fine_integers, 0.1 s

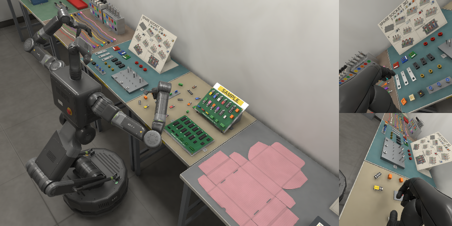R 383 -285 103, 1 0 -100, 44 90 0, 16, tips 17 25 106, 17 69 108, 6 43 74, -10 40 66, -22 39 59. L 359 432 238, 0 0 -100, -100 0 0, 96, tips 15 12 123, 21 -106 124, 4 -106 125, -13 -107 122, -28 -104 102. Base. Camera -560 -1250 1346, 53 47 -70, 70 -71 5
38292,-28533,10251,7164,30530,-31,1619,1660,2514,10610,1694,6924,10769,618,4341,7426,-1006,3986,6613,-2152,3924,5929,35925,43163,23754,-22232,22187,-29,9600,1508,1199,12309,2108,-10566,12423,400,-10620,12530,-1252,-10688,12155,-2812,-10438,10221,0,0,0

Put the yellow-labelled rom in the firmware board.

38664,-25558,7923,4670,31031,48,1600,1665,2506,10611,1647,6930,10767,592,4353,7453,-1015,4004,6549,-2109,3844,5939,35947,43164,23742,-22230,22187,-16,9600,1508,1198,12309,2108,-10566,12423,400,-10620,12530,-1252,-10688,12155,-2812,-10438,10221,0,0,0
